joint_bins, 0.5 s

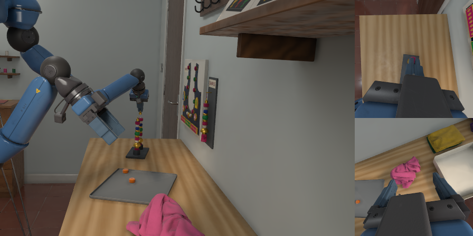R joints 3 10 138 2 -103 -1, 536 -230 316, 70 0 -71, 0 -100 0, 94. L joints 46 39 79 -22 -90 36, 473 741 247, 2 57 -82, 100 -5 0, 3. Torso joints 711. Camera 720 -1113 515, -2 99 -16, 100 3 5

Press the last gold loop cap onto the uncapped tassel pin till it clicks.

128 128 128 128 128 128 255 131 138 109 126 134 135 0 128
